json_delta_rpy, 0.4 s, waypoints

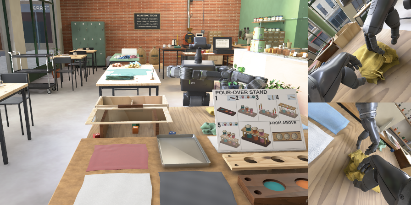R 398 212 855, 3 0 -100, 100 3 3, 34, tips 15 23 124, 21 71 125, 4 72 125, -12 72 122, -27 74 110. L 523 236 854, -1 -17 -99, 3 99 -17, 34, tips 15 -23 124, 21 -71 125, 4 -71 125, -13 -71 122, -27 -73 109. Base. Camera 2414 -112 1391, -96 -11 -26, -11 99 0

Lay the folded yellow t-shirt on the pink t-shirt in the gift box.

{"right": {"position": {"x": 0.5, "y": -4.4, "z": 42.1}, "rotation": {"roll": -0.1, "pitch": 0.1, "yaw": -3.3}, "grip": 0.38, "thumb": {"thumb_x": 0.1, "thumb_y": -1.4, "thumb_z": 0.0}, "index": {"index_x": 0.0, "index_y": 1.2, "index_z": 0.0}, "middle": {"middle_x": 0.0, "middle_y": 1.2, "middle_z": 0.0}, "ring": {"ring_x": 0.0, "ring_y": 1.2, "ring_z": 0.0}, "little": {"little_x": 0.1, "little_y": 1.2, "little_z": 0.0}}, "left": {"position": {"x": 1.4, "y": -5.2, "z": 43.1}, "rotation": {"roll": 4.0, "pitch": 0.1, "yaw": -0.7}, "grip": 0.38, "thumb": {"thumb_x": 0.1, "thumb_y": 1.4, "thumb_z": 0.0}, "index": {"index_x": 0.0, "index_y": -1.3, "index_z": 0.0}, "middle": {"middle_x": 0.0, "middle_y": -1.2, "middle_z": 0.0}, "ring": {"ring_x": 0.0, "ring_y": -1.2, "ring_z": 0.0}, "little": {"little_x": 0.3, "little_y": -1.2, "little_z": 0.0}}}
